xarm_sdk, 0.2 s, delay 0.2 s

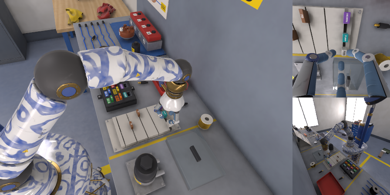R 559 177 84, 1 -1 -100, 97 -24 1, 32, tips 0 -24 147, 21 12 147, -20 12 146. Camera 384 -188 677, 13 62 -77, 99 -14 5
arm.set_servo_cartesian([558.9, 176.6, 83.6, 179.6, 0.5, 76.0])
arm.set_gripper_position(191)
arm.move_thumb(0.0, -24.2, 146.8)
arm.move_index(20.9, 12.1, 147.0)
arm.move_middle(-20.3, 11.8, 146.3)

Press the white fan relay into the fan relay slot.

arm.set_servo_cartesian([570.1, 167.2, 75.4, 179.5, 0.6, 73.7])
arm.set_gripper_position(193)
arm.move_thumb(0.0, -25.0, 146.6)
arm.move_index(20.5, 12.1, 146.5)
arm.move_middle(-20.7, 11.8, 146.4)
